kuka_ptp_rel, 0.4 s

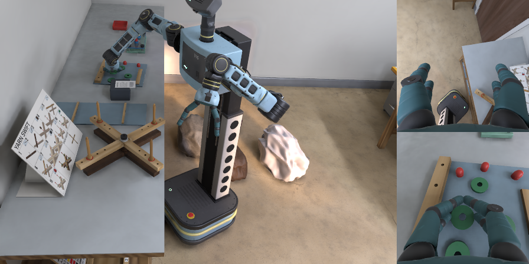R joints 80 94 -121 90 -132 75 43, 237 -694 53, -31 -64 -71, -90 43 0, 0, tips 19 -5 130, 19 8 131, -19 29 130, -19 -31 131. L joints 135 91 -94 114 -97 109 -23, 402 469 436, 42 24 -88, 73 -67 16, 112, tips 19 66 131, 19 -66 131, -19 -66 131, -19 66 131. Torso joints 755. Base. Camera 1009 1275 1196, -48 -63 -61, -83 55 7

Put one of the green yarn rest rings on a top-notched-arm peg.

R: PTP_REL {A1 2.80, A2 7.04, A3 7.67, A4 6.93, A5 -1.43, A6 8.32, A7 -6.82}
R: GRIP(0.3)
